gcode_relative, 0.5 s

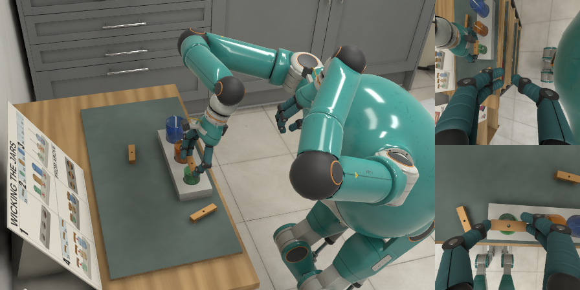R 481 -64 100, 38 -4 -92, 8 -99 8, 53, tips 0 -36 146, 12 30 146, -12 38 147. L 266 30 249, 34 -31 -89, -93 1 -36, 12, tips 0 15 145, 12 -14 147, -12 -15 147. Camera 783 960 1040, -26 -73 -64, -95 31 4

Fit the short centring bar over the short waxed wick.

T1 G91 G1 X-0.3 Y-0.1 Z-9.5 A0.0 B0.0 C0.0 S37.6
T1 M100 (thumb) 0.0 -1.1 -0.4
T2 G91 G1 X0.0 Y0.0 Z0.0 A0.0 B0.0 C0.0 S11.5
